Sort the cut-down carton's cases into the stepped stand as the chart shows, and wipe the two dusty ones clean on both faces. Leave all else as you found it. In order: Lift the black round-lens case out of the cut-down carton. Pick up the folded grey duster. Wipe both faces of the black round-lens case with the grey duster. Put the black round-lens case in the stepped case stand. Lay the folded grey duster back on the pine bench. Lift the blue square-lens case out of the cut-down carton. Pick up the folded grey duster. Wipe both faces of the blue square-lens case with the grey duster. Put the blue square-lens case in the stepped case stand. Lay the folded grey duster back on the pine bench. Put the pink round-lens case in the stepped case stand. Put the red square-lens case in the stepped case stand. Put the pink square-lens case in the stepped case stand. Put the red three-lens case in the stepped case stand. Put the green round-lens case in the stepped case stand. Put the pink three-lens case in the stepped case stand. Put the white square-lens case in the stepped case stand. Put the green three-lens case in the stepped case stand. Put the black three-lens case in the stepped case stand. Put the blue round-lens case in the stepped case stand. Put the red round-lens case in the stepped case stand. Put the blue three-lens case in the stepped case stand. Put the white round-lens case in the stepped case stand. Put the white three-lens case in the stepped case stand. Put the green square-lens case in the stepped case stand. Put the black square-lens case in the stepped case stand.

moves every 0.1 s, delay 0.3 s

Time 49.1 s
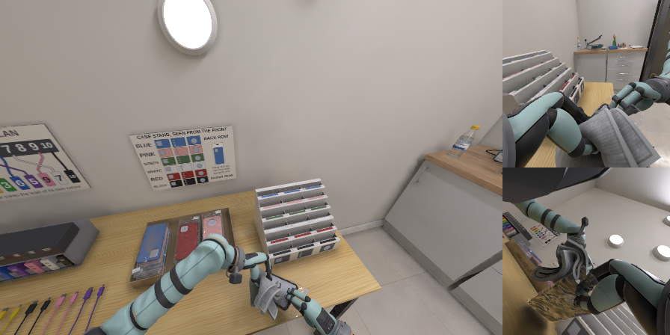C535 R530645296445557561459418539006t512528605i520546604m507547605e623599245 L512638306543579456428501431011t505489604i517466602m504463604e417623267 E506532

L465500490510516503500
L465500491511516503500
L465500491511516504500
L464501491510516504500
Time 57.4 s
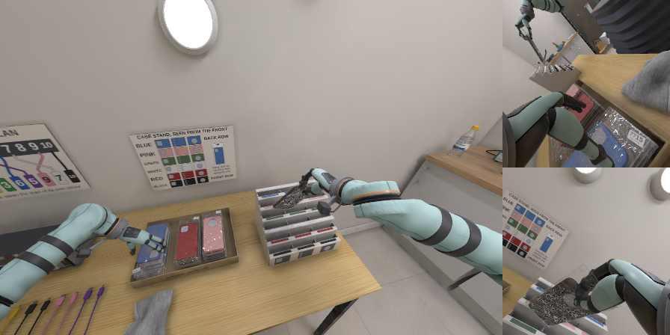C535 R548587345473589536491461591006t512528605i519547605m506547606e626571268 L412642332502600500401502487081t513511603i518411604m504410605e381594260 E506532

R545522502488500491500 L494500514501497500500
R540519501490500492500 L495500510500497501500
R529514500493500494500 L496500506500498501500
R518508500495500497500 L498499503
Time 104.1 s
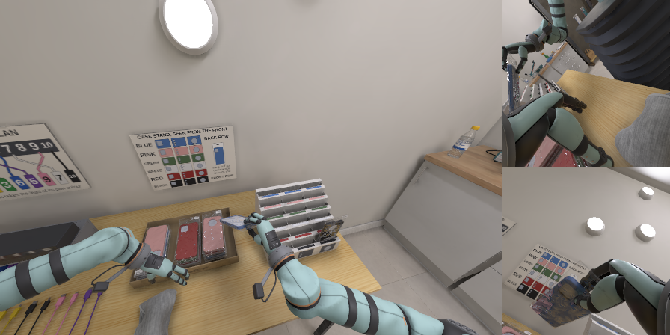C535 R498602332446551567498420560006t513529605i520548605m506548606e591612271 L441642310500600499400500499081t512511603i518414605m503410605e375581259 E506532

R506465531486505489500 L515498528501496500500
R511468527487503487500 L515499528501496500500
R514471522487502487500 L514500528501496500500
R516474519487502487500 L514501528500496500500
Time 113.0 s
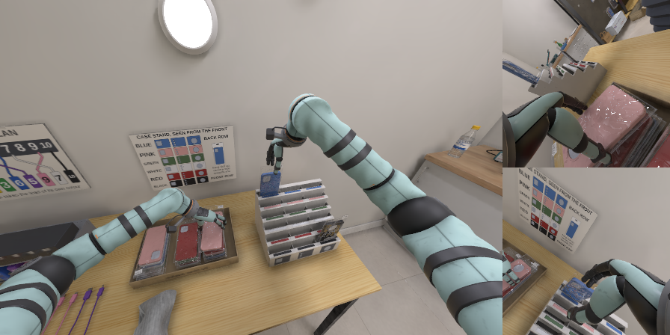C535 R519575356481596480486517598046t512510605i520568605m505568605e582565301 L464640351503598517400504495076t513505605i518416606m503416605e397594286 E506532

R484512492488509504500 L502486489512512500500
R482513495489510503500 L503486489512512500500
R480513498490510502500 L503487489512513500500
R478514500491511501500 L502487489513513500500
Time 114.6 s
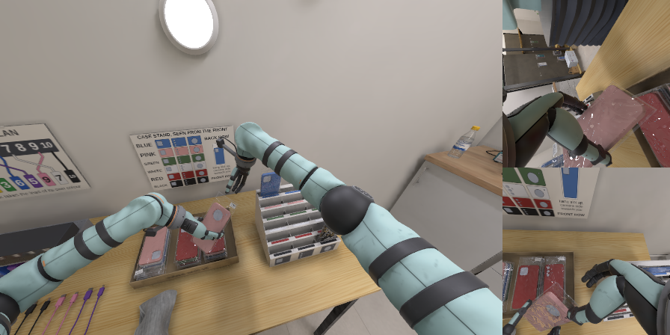C535 R486598357452576455533562571046t512510605i520568605m505568605e547561302 L468621338530569566419482556076t512504605i518416605m503416605e387593273 E506532

hold
R501503495499501500500t500506500i500495500m500495500
R499507491
R495512488i500495500m500495500
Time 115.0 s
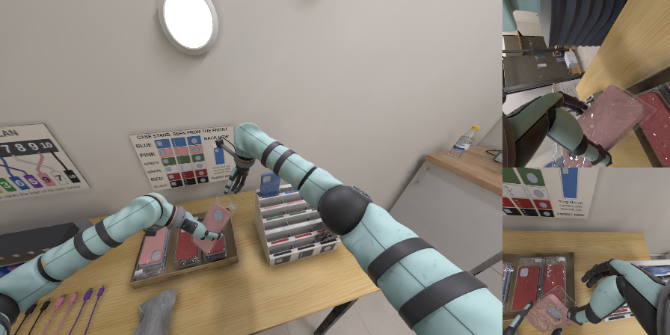C535 R485598357452576456533562571046t512510605i520568605m505568605e546561302 L468621338531569566419482556076t512504605i518416605m503416605e387593273 E506532

R491516485500501500500t500504500i500495500m500495500 Lt501490502i499506502m500505501
R489518484t500504500i500495500m500495500
R488517485t500504500i500495500m500495500
R490513488t500504500i500495500m500495500
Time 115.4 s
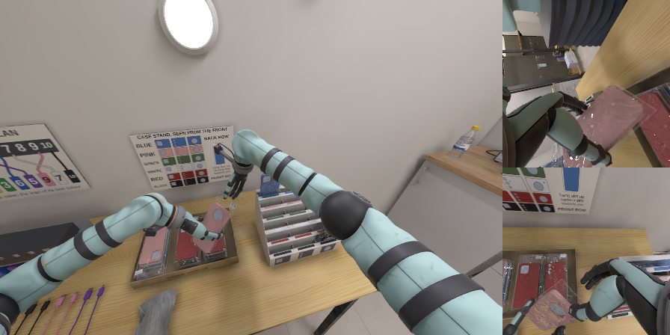C535 R483604353452576456535563570034t513515605i520562605m505562605e548566302 L468621338531569566419482556076t512504605i518416606m503415605e387593273 E506532

R494508491t500504500i500495500m500495500 Lt500488501i500506501m500505500
R498503495t500505500i500495500m500495500
Rt500505500i500495500m500495500
Rt500505500i500495500m500495500
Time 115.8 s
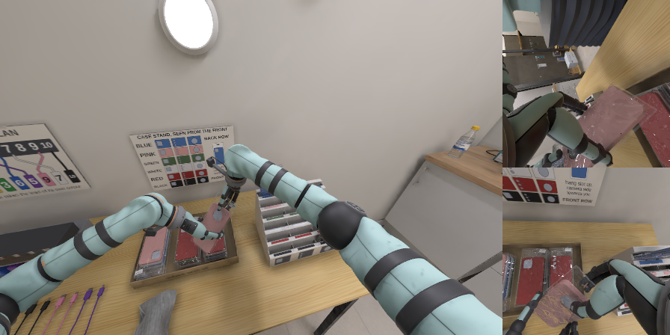C535 R478611348452576456535563570023t513520605i520556605m505556605e547571301 L468621338531569566419482556076t513505605i517416606m503416606e387593273 E506532

R501498498t500505500i500495500m500495500
Rt500505500i500495500m500495500
Rt500505500i500495500m500495500
Rt500501500i500496500m500499500
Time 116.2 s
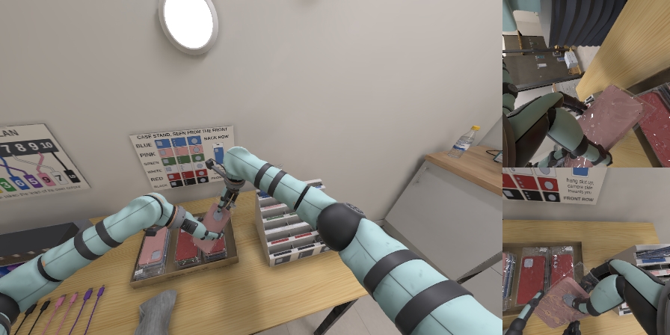C535 R478611348452576456535563569011t513526605i520550605m505550605e547571301 L468621338531569566419482556076t513505604i517416606m503416605e387593273 E506532

Rt500506498i500498499m500498498
Rt501511496i499496498m500496497
Rt501515495i499495497m500494497
Rt501513496 Lt499491501i500505501m500504500
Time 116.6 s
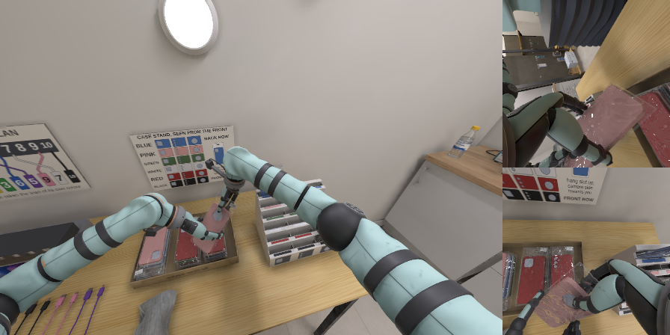C535 R478611348452576456535563569008t513527605i520547606m505548606e547571301 L468621338531569566419482556076t513505604i517416606m503416605e387593273 E506532

Ri499493498 Lt500497500i500502500m500501500
Lt500501500i500499500m500499500
Li500498500m500498500
Lt500501500i500498500m500498500
Lt500504499i500497499m500496500
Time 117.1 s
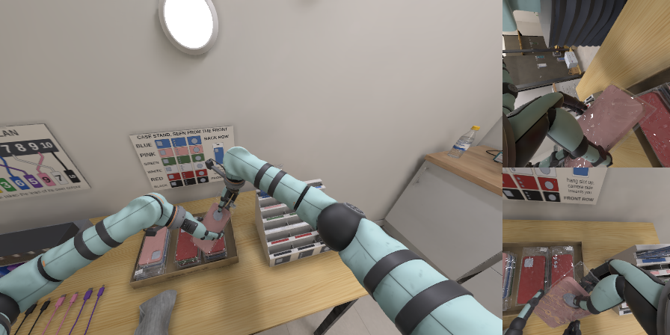C535 R478611348452576456535563569007t513528604i521547606m506548605e547571301 L468621338531569566419482556078t513506604i517415605m503415605e387593273 E506532

Lt500505499i500497499m500496500
hold
hold
hold
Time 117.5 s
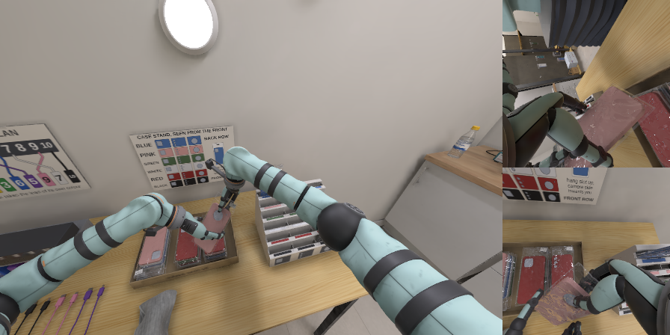C535 R478611348452576456535563569007t513528605i521547606m506548605e547571301 L468621338531569566419482556081t513509603i518413605m503412605e387593273 E506532

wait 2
L501497498
Rt502513495i498494497 L499494495
R502498499 L497490490
R505493499501499500500 L494483483
R509486500502498500500 L490476478499500500500
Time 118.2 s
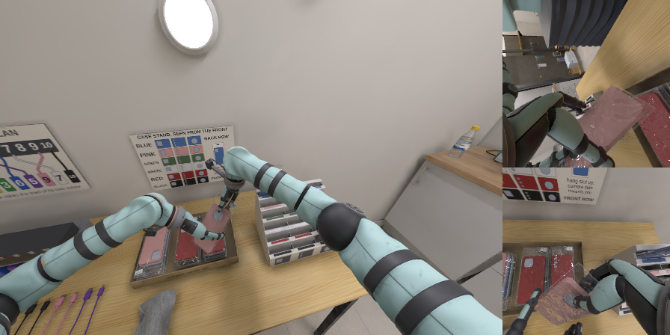C535 R478611348452576456535563569007t513528605i521547606m506548605e547571301 L468620337531569566419482556081t513511603i518411604m503411605e386592272 E506532

R516476503504497500500 L487480479496497500500e485483486
R524466505505496499500 L486488485493493500500
R529459507506495498500 L487501497490490499500
R531456507507494498500 L489513508488488499500
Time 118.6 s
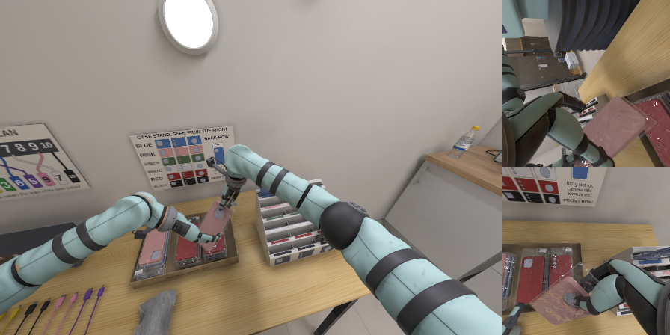C535 R481607349453577457534561572007t513528604i520547605m506548605e552569302 L464613330530570565419483555081t513511603i518411604m503411605e380586267 E506532

R531456508507493498500 L489518512487488500500
R532457508507493498500 L489518512487488500500
R535458508508493498500 L490517511488487500500
R538461508509492497500 L490517511488487500500
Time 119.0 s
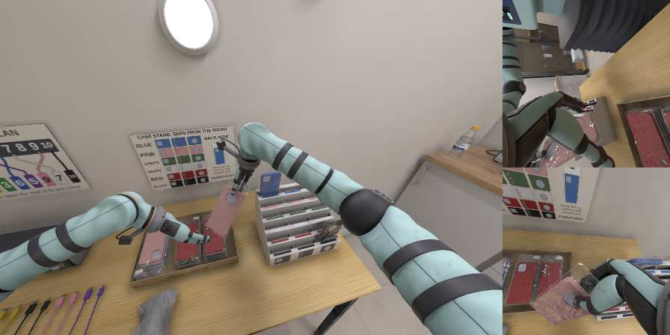C535 R493590353458582462529552580007t513528604i520547605m506548605e562561304 L458616330521579557410492544081t513511603i518411604m503411605e379584266 E506532

R541466509510491497500 L490517511488487500500
R544472511511491497500e523497497 L489518511488488500500
R548479512511491497500 L489518512488488500500
R550486512511491497500 L489518512488487500500
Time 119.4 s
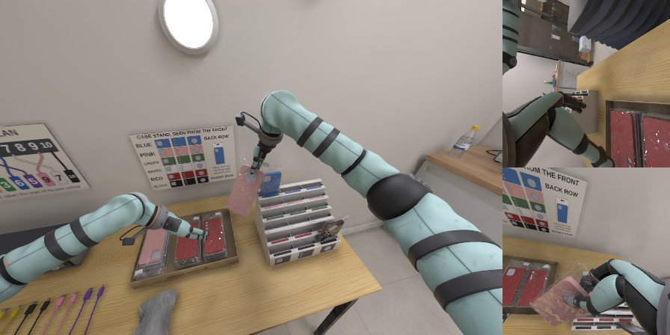C535 R509573357465588469521540589007t513528604i520547605m506548605e573553304 L452625335512589544404500526081t513511603i518411604m503411605e380585268 E506532

R550493512512490497500 L489517512488487500500
R551498512513490497500 L489517512488487500500
R551504512513490497500 L489518512488488500500
R550510512512490496500 L489518511488488500500
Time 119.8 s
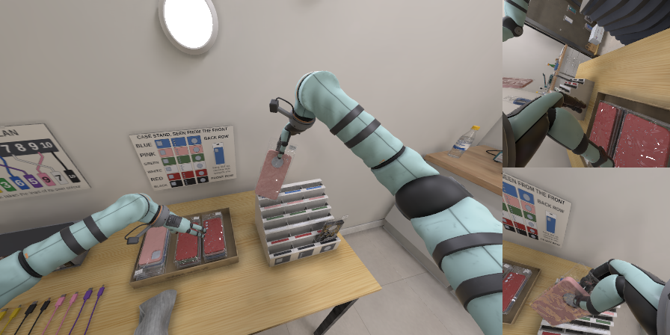C535 R530565363473594480509523597007t513528604i520547605m506548605e586556300 L447634341506596527400504507081t513511603i518411604m503411605e383587272 E506532

R550513512512490496500e520525487 L490516511489488500500
R549514511512490497500 L491514509490490501500
R545514510511491497500 L494509506493493501500
R541512509510493497500 L496504504497496500500
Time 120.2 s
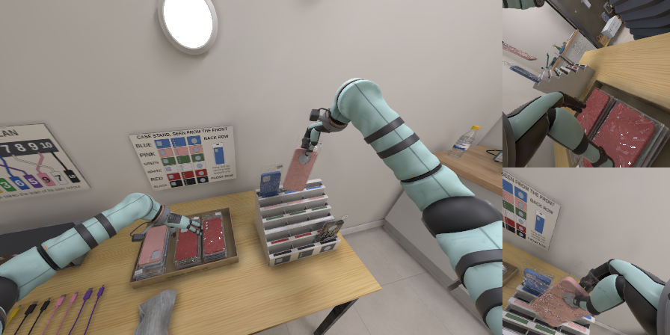C535 R552568370480598495494504600007t513528604i520547605m506548605e597566295 L441643346503600509401504487081t513511603i518411604m503411605e386589277 E506532

R529508506507495498500 L498502501499498500500
R517504503505496499500
R508501500
R502499499
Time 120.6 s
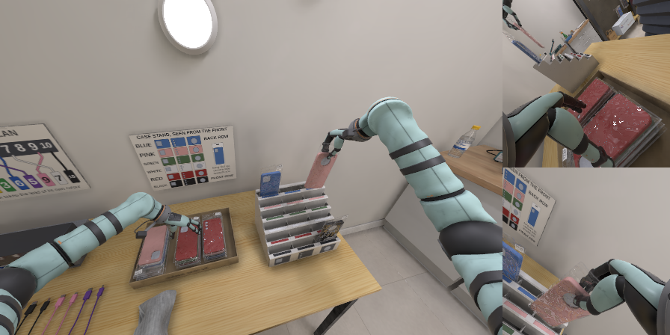C535 R571575375484598508481489598007t513528604i520547605m506548605e603573289 L438647348503600500402502478081t513511603i518411604m503411605e388590279 E506532

hold
hold
hold
hold
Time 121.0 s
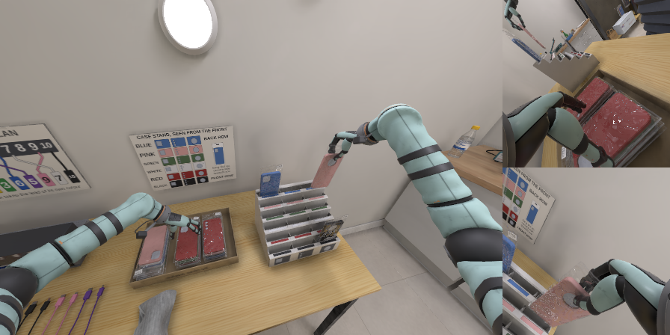C535 R574576376484598511479486597007t513528604i520547605m506548605e604574288 L438647348502600500403502478081t513511603i518411604m503411605e388590279 E506532

R500498498
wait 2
R499502499
R499506500500501500500 L500500499
R499513500t503513496m499494497 L500501499
R499520500 L500502500
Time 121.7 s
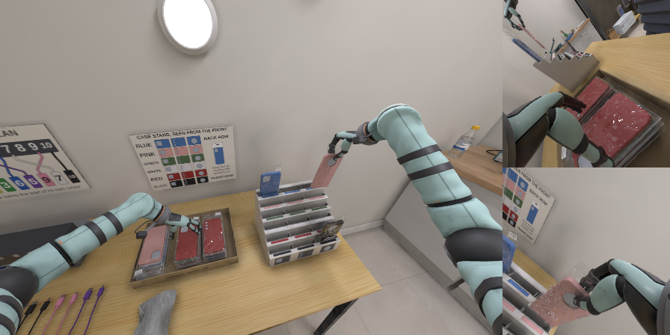C535 R574576376484598511479486597007t513528604i520547605m506548605e604574288 L438647348502600500403502478081t513511603i518411604m503411605e388590279 E506532

R499519502 L500504500
R499515503501499500500 L500505500
R499509503501496500500 L500505499
R499504504500495500500 L500505499
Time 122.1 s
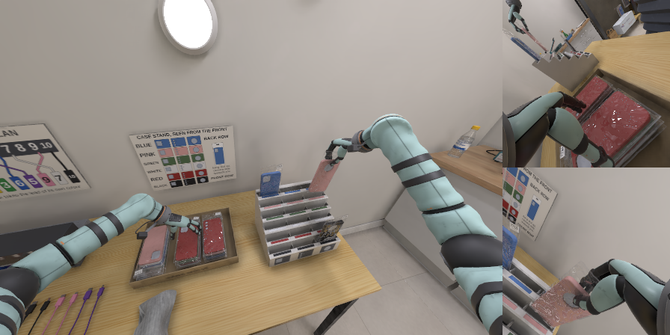C535 R573584377484598511479486597007t514528604i520547605m505547605e603578287 L438649349502600500403502478081t513511603i518411604m503411605e389591279 E506532

R499502503 L500504499
R500502502 L501503499
R504502501501502500500t501513496 L501502499
R507502501501503500500 L500501499
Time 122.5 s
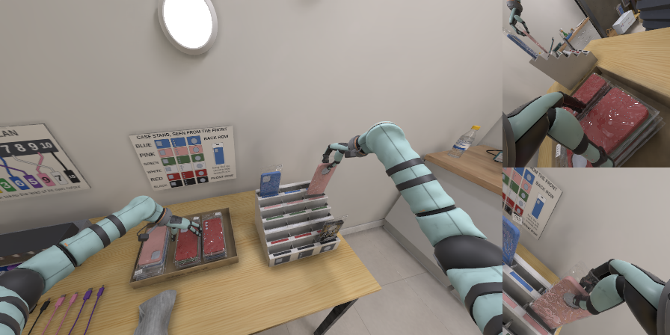C535 R573588379484598510474486596007t514528604i520547605m505547605e602579288 L438652349502600500403502478081t513511603i518411604m503411605e390593279 E506532

R507500500500503500500 L500500498
R503500499500502500500 L501500499
R496506496501502497500 L500500499
R490512494502502495500 L500500499
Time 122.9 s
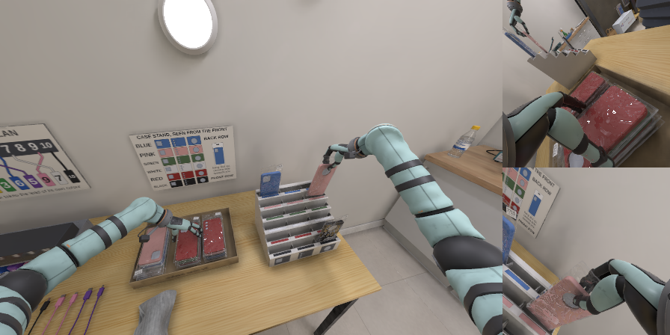C535 R575589380484598511478486596007t514528604i520547605m505547605e602580288 L438653349502600500403502478081t513511603i518411604m503411605e390593279 E506532

R487517493502501493500 L500500499
R487519493502500492500
R491516495501500495500 L501499499
R496512498500500498500
